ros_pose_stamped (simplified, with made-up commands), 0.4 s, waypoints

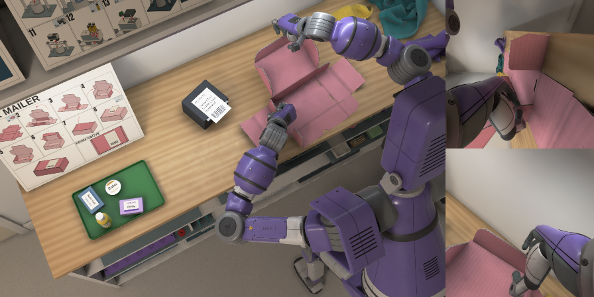R 697 -10 165, 5 0 -100, 99 12 5, 32, tips 15 13 110, 16 78 108, 6 44 78, -10 41 66. L 534 96 29, 73 0 -68, 1 100 0, 0, tips 17 -37 106, 19 -51 107, 7 -45 63, -10 -43 56. Base. Camera 43 575 1367, 32 -18 -93, -47 -89 1
right_pose: {position: {x: 0.6968, y: -0.0095, z: 0.1647}, orientation: {x: 0.664, y: 0.747, z: 0.018, w: 0.018}}
right_gripper: {position: 0.0323}
right_thumb: {thumb_x: 0.0154, thumb_y: 0.0135, thumb_z: 0.1099}
right_index: {index_x: 0.0159, index_y: 0.0779, index_z: 0.1077}
right_middle: {middle_x: 0.0056, middle_y: 0.0437, middle_z: 0.0784}
right_ring: {ring_x: -0.0101, ring_y: 0.0406, ring_z: 0.0657}
left_pose: {position: {x: 0.5343, y: 0.0960, z: 0.0286}, orientation: {x: 0.004, y: 0.918, z: -0.001, w: 0.397}}
left_gripper: {position: 0.0000}
left_thumb: {thumb_x: 0.0173, thumb_y: -0.0373, thumb_z: 0.1057}
left_index: {index_x: 0.0193, index_y: -0.0514, index_z: 0.1072}
left_middle: {middle_x: 0.0066, middle_y: -0.0449, middle_z: 0.0626}
left_ring: {ring_x: -0.0104, ring_y: -0.0429, ring_z: 0.0555}
base: {forward: 0.0000, left: 0.0000, turn_left: 0.000}

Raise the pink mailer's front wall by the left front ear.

right_pose: {position: {x: 0.6824, y: -0.0106, z: 0.2084}, orientation: {x: 0.661, y: 0.750, z: 0.019, w: 0.018}}
right_gripper: {position: 0.0294}
right_thumb: {thumb_x: 0.0160, thumb_y: 0.0156, thumb_z: 0.1072}
right_index: {index_x: 0.0157, index_y: 0.0782, index_z: 0.1077}
right_middle: {middle_x: 0.0061, middle_y: 0.0436, middle_z: 0.0754}
right_ring: {ring_x: -0.0101, ring_y: 0.0405, ring_z: 0.0662}
left_pose: {position: {x: 0.5343, y: 0.0965, z: 0.0244}, orientation: {x: 0.004, y: 0.919, z: 0.000, w: 0.394}}
left_thumb: {thumb_x: 0.0221, thumb_y: -0.0543, thumb_z: 0.0965}
left_index: {index_x: 0.0232, index_y: -0.0357, index_z: 0.0950}
left_middle: {middle_x: 0.0066, middle_y: -0.0450, middle_z: 0.0625}
